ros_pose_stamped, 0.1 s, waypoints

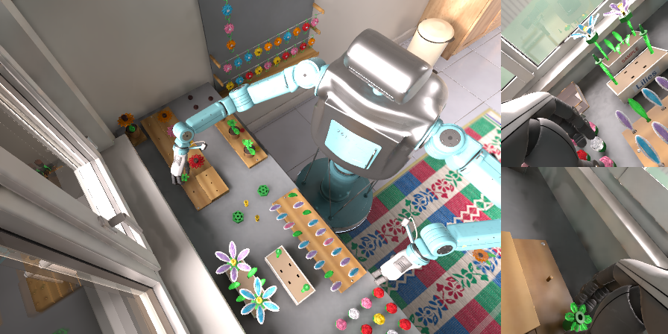R 578 -513 44, 0 0 -100, 98 22 0, 35, tips 15 22 124, 24 72 126, 7 71 125. L 471 312 202, 0 0 -100, -97 25 0, 28, tips 15 -25 124, 24 -68 126, 6 -68 125. Base. Camera 841 111 1248, -35 -31 -88, -62 79 -3
right_pose: {position: {x: 0.5783, y: -0.5133, z: 0.0443}, orientation: {x: -0.626, y: -0.780, z: -0.001, w: 0.002}}
right_gripper: {position: 0.0351}
right_thumb: {thumb_x: 0.0153, thumb_y: 0.0216, thumb_z: 0.1242}
right_index: {index_x: 0.0237, index_y: 0.0719, index_z: 0.1256}
right_middle: {middle_x: 0.0066, middle_y: 0.0714, middle_z: 0.1253}
left_pose: {position: {x: 0.4706, y: 0.3115, z: 0.2023}, orientation: {x: 0.614, y: -0.790, z: 0.001, w: 0.001}}
left_gripper: {position: 0.0278}
left_thumb: {thumb_x: 0.0151, thumb_y: -0.0254, thumb_z: 0.1245}
left_index: {index_x: 0.0238, index_y: -0.0680, index_z: 0.1256}
left_middle: {middle_x: 0.0063, middle_y: -0.0685, middle_z: 0.1253}
base: {forward: 0.0000, left: 0.0000, turn_left: 0.000}

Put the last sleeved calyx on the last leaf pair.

right_pose: {position: {x: 0.5778, y: -0.5138, z: 0.0683}, orientation: {x: -0.626, y: -0.780, z: -0.001, w: 0.002}}
right_gripper: {position: 0.0210}
right_thumb: {thumb_x: 0.0153, thumb_y: 0.0270, thumb_z: 0.1235}
right_index: {index_x: 0.0237, index_y: 0.0688, index_z: 0.1245}
right_middle: {middle_x: 0.0066, middle_y: 0.0685, middle_z: 0.1244}
left_pose: {position: {x: 0.4708, y: 0.3113, z: 0.2024}, orientation: {x: 0.614, y: -0.790, z: 0.001, w: 0.001}}
left_gripper: {position: 0.0282}
left_thumb: {thumb_x: 0.0151, thumb_y: -0.0249, thumb_z: 0.1246}
left_index: {index_x: 0.0237, index_y: -0.0681, index_z: 0.1255}
left_middle: {middle_x: 0.0063, middle_y: -0.0692, middle_z: 0.1254}
base: {forward: -0.0003, left: 0.0005, turn_left: 0.000}
